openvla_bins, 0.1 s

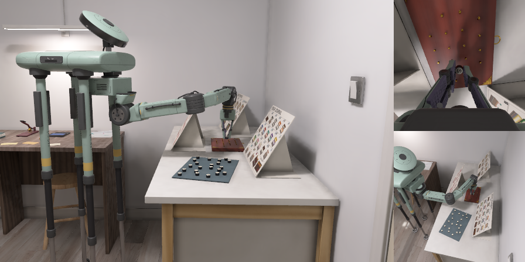R 172 25 1945, -2 98 18, 98 5 -17, 16. Base. Camera 462, 1 -98 -19

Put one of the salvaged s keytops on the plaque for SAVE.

138 127 145 128 120 127 19 128 128 128
